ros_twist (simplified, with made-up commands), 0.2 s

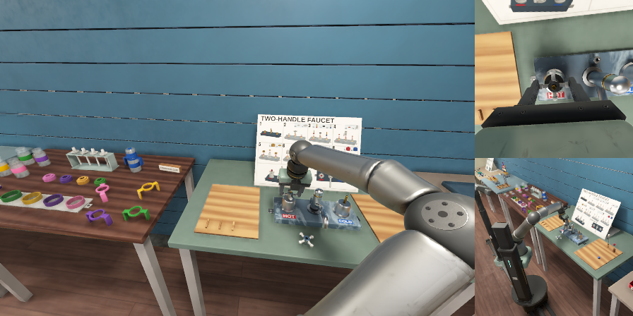R 332 -434 108, 19 -19 -96, -71 -71 0, 60. Base. Camera 3 95 596, 68 -54 -49, -62 -79 0

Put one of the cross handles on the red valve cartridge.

twist: {linear: {x: 0.002, y: 0.003, z: -0.055}, angular: {x: 0.00, y: 0.00, z: 0.00}}
gripper: {position: 0.050}
cmd_vel: {linear: {x: 0.000, y: 0.000}, angular: {z: 0.00}}
